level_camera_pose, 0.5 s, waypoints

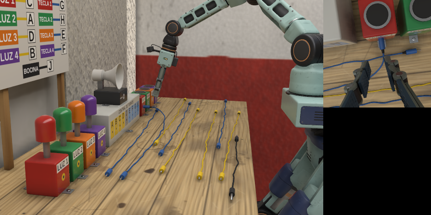R -18 292 1626, -26 97 2, 8 1 100, 30. Base. Camera 1205, 0 22 98, 100 -1 0
R496573656474597502508501600030 B500500500

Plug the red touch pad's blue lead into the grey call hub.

R492572610476597491469501595030
